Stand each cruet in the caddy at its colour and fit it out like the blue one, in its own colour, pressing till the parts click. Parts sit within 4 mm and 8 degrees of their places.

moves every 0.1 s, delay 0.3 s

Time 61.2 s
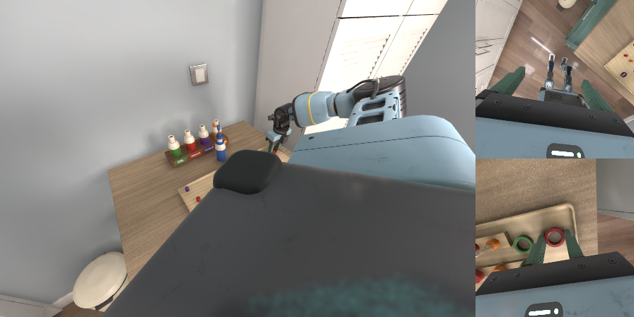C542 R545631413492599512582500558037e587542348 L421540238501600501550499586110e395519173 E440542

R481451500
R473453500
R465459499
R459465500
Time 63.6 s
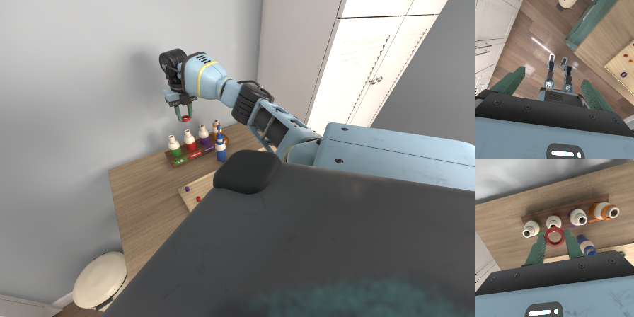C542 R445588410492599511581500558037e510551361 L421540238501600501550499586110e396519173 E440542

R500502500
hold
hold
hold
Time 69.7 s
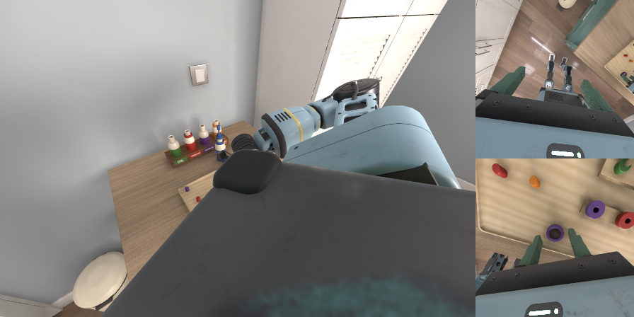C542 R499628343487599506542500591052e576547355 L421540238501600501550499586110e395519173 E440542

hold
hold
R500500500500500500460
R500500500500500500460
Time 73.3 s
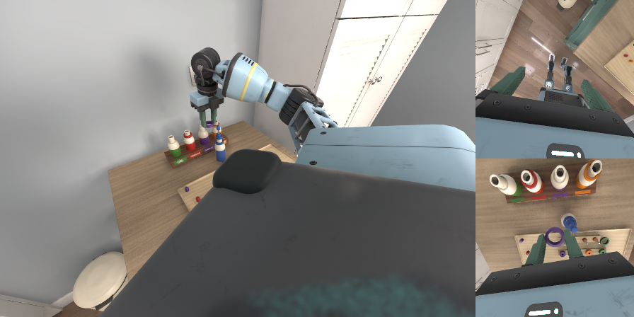C542 R471584397490599509573501568036e543555365 L421540238501600501550499586110e395519173 E440542

R483518533501505499500
R489523523502504500500
R495523513
R499519506
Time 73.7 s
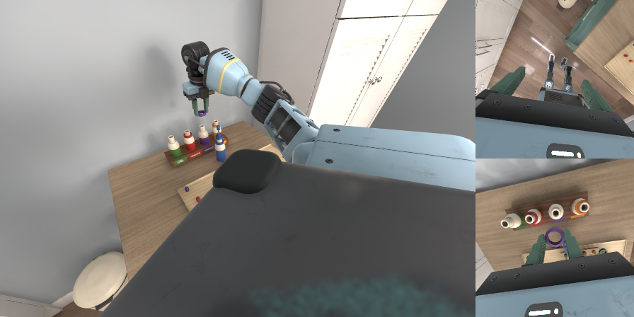C542 R461583416491599510579501561036e523552364 L421540238501600501550499586110e395519173 E440542

R500511503
R500505501
R499504500
hold
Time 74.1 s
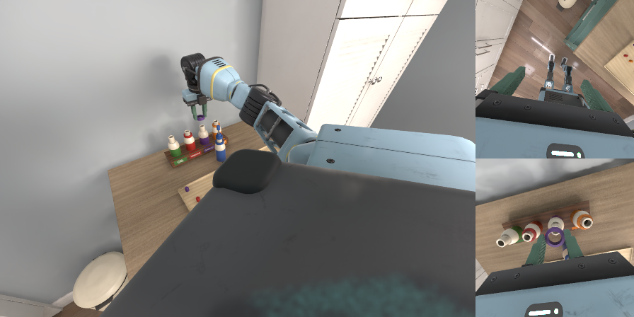C542 R458593422492599511581500558036e516554362 L421540238501600501550499586110e395519173 E440542

hold
hold
hold
hold
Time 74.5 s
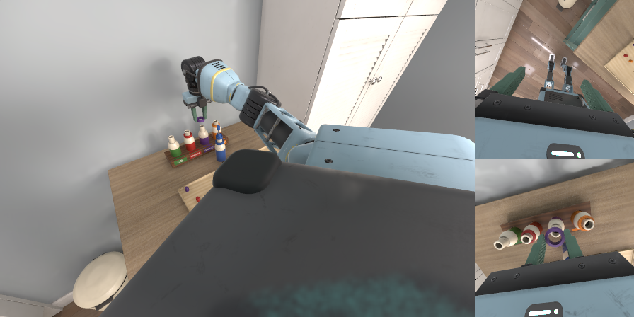C542 R458594422492599512581500558036e516555362 L421540238501600501550499586110e395519173 E440542

R501505500
R502510499
R502515499
R501517499
R500518499
R500518500
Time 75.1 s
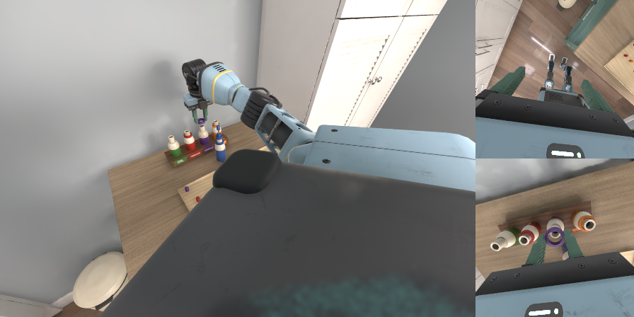C542 R459598422492599512581500558036e518557363 L421540238501600501550499586110e395519173 E440542

R500515500
R500512500
R500508500
R500505500
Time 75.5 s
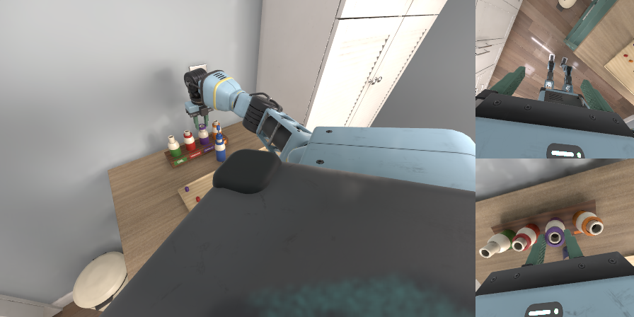C542 R459604422492599512581500558036e518559362 L421540238501600501550499586110e395519173 E440542

hold
hold
R500501500
hold
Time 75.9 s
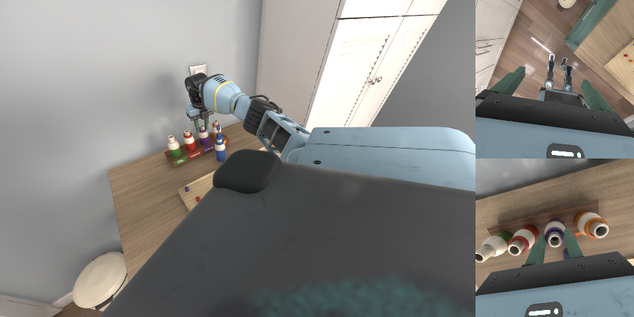C542 R459607422492599512581500558036e518561362 L421540238501600501550499586110e395519173 E440542

hold
hold
R500500500499500500516
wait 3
R500496500
R500490500
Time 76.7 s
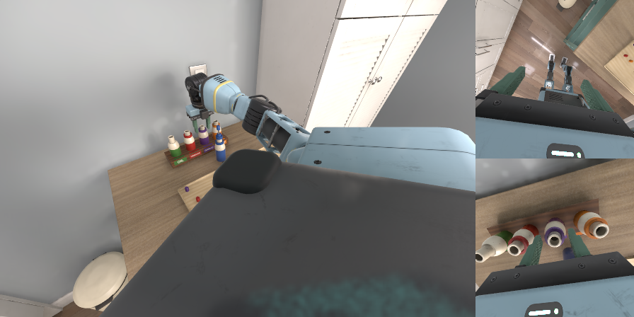C542 R459608422492599511581500558052e518561362 L421540238501600501550499586110e395519173 E440542

R501479500
R502465500501499500500
R510457498501495500494
R520457495500490500500
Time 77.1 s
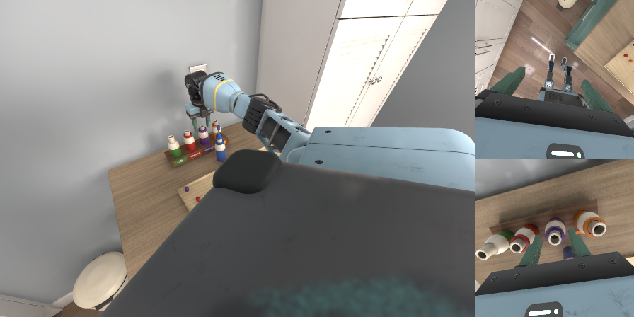C542 R459605422492599511581500558052e518560362 L421540238501600501550499586110e395519173 E440542

R533466492499487500500
R544481489499486500500
R552495487499485499500
R554506486499485499500
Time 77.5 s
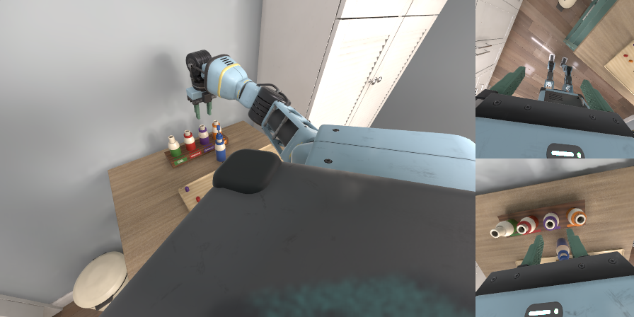C542 R464587420490599511575500566046e523554364 L421540238501600501550499586110e395519173 E440542

R553513486499485500500
R552517485499485500500
R553519485499485500500
R552519486499486500500
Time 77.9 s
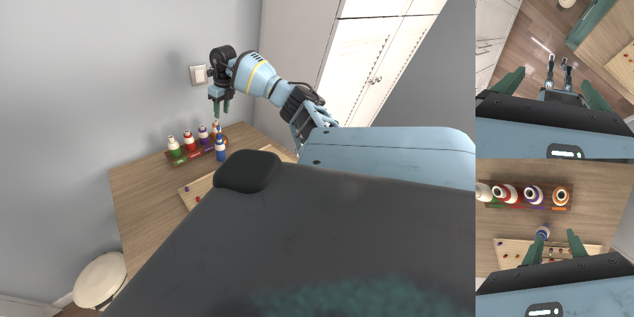C542 R486586415489599509559500580046e546553364 L421540238501600501550499586110e395519173 E440542

R550523487499486500500
R548527487499485500500e539479478
R544532488499485500500
R539538490499486501500
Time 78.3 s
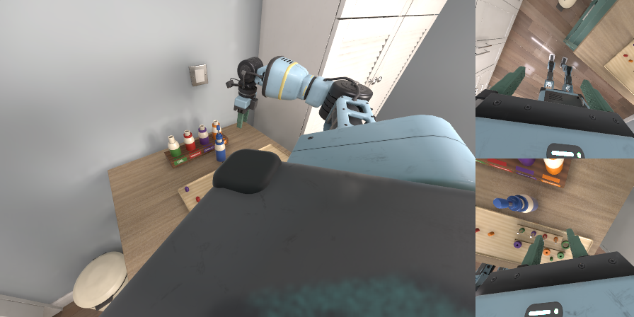C542 R508594409487599506541499591046e571547358 L421540238501600501550499586110e395519173 E440542

R531540492499487500500
R521540494500488500500
R513537496500490500500
R507531498
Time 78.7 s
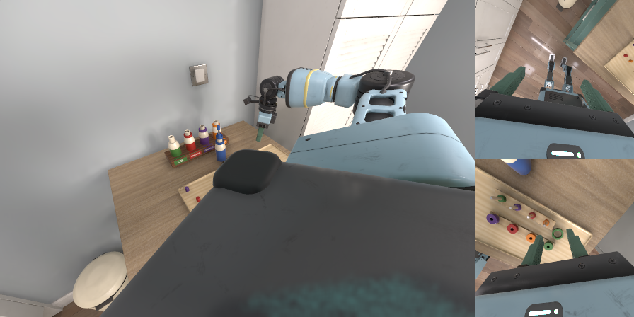C542 R527610404486599502518500598046e586538348 L421540238501600501550499586110e395519173 E440542

R503522499500498500500
R501514499
R500508500
R500503500
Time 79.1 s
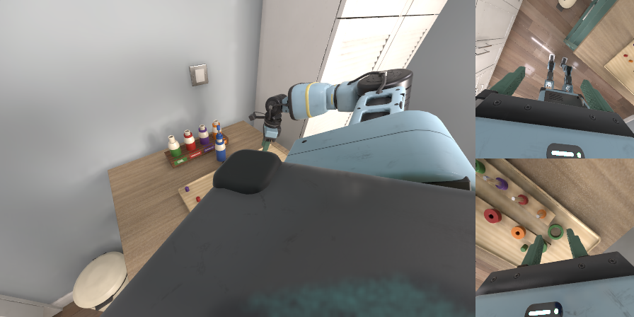C542 R531623403486599501509500600046e586539348 L421540238501600501550499586110e395519173 E440542

hold
hold
hold
hold
R500505500
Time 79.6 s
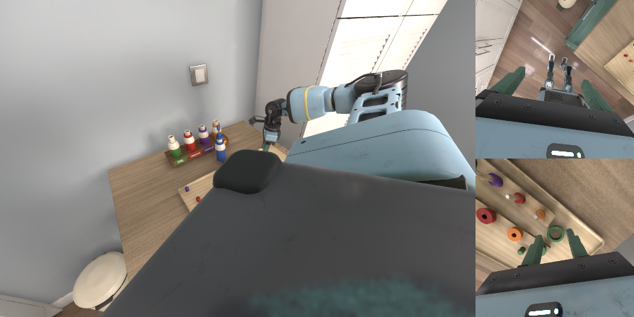C542 R531625403486599501508500600046e585540349 L421540238501600501550499586110e395519173 E440542

R500510500
R500514500
R501515500
R501512500
R500507500
hold
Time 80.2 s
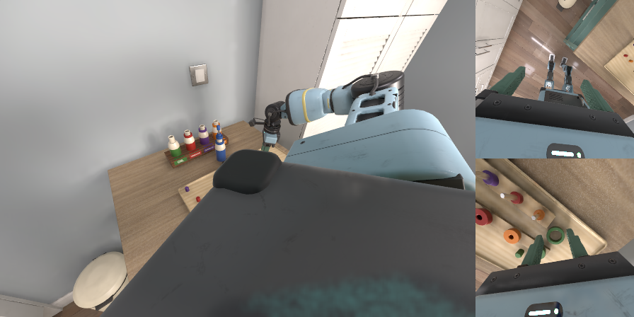C542 R531630403486599501508500600046e584541350 L421540238501600501550499586110e395519173 E440542

R500501500
R500501500500500500460
R500501500500500500460
R500500500500500500462
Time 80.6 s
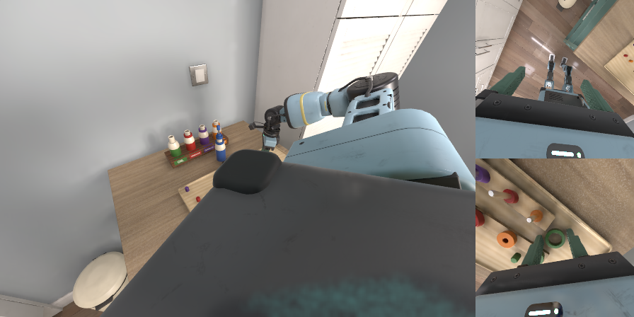C542 R531633403486599501508500600046e583542351 L421540238501600501550499586110e395519173 E440542

hold
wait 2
R500493500
R499485500
R498471500500503500500
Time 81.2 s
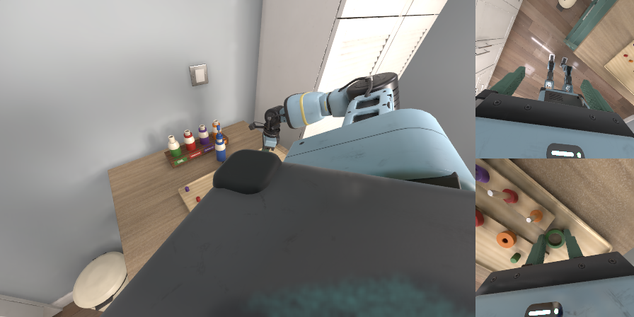C542 R532633403486599501508500600036e583542351 L421540238501600501550499586110e395519173 E440542

R496459501500506500500e510494492
R491450501500509500500
R486447500500510500500
R479449500500511499500
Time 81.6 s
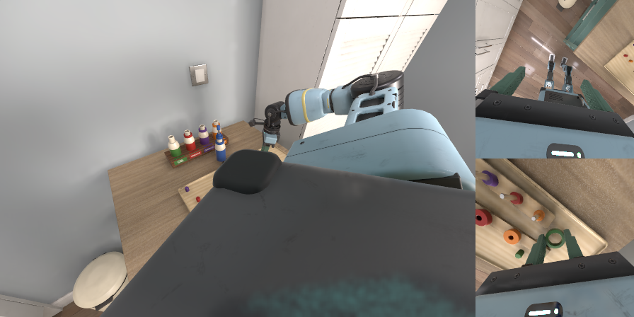C542 R531624403486599502511500599036e586539348 L421540238501600501550499586110e395519173 E440542

R472453500500511499500
R464458500500511500500
R458464500500511500500
R452471499500511500500
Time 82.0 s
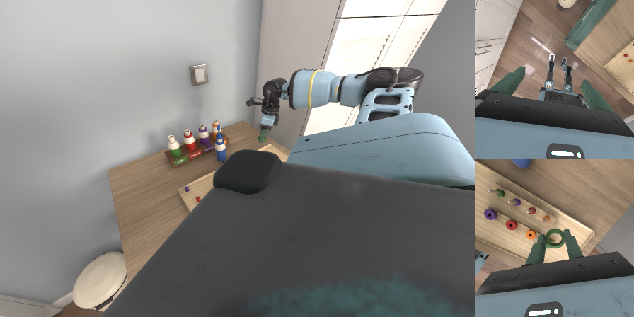C542 R526604403486599504524499597036e587538347 L421540238501600501550499586110e395519173 E440542

R448478499500511500500
R446485499500511500500
R445491499501511500500
R443495499501511500500
